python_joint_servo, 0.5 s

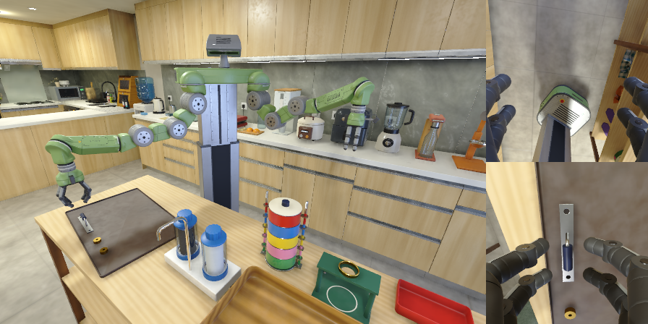R joints 76 44 30 23 139 121 -49, 231 -775 114, 0 0 -100, -37 93 0, 34, tips 19 -25 146, 18 25 147, -18 25 147, -18 -25 147. L joints 24 52 61 3 114 155 -144, 598 425 335, 0 0 -100, 60 -80 0, 115, tips 19 66 147, 18 -65 147, -18 -65 147, -18 65 147. Torso joints 708. Base. Camera 1313 -476 642, -84 39 -37, 42 91 1
right.servo_j([1.319, 0.769, 0.526, 0.407, 2.422, 2.107, -0.850])
right.gripper.move(0.034)
right.move_thumb(0.019, -0.025, 0.146)
right.move_index(0.018, 0.025, 0.147)
right.move_middle(-0.018, 0.025, 0.147)
right.move_ring(-0.018, -0.025, 0.147)
left.servo_j([0.419, 0.904, 1.063, 0.052, 1.986, 2.711, -2.509])
left.gripper.move(0.115)
left.move_thumb(0.019, 0.066, 0.147)
left.move_index(0.018, -0.065, 0.147)
left.move_middle(-0.018, -0.065, 0.147)
left.move_ring(-0.018, 0.065, 0.147)
torso.move(0.708)
base.move(0.000, 0.000, 0.000)

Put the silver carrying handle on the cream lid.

right.servo_j([1.319, 0.763, 0.515, 0.417, 2.434, 2.088, -0.838])
right.move_index(0.018, 0.025, 0.146)
left.move_ring(-0.018, 0.065, 0.146)
